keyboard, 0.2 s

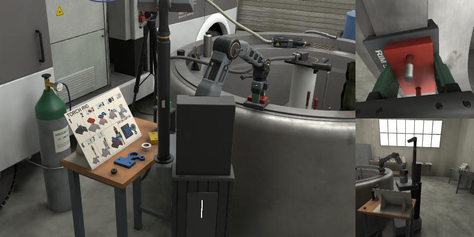R 434 870 2090, 0 100 0, 50 0 86, 56. Base. Camera 1949, 1 43 90, 100 -1 0

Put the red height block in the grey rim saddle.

> f1 z11
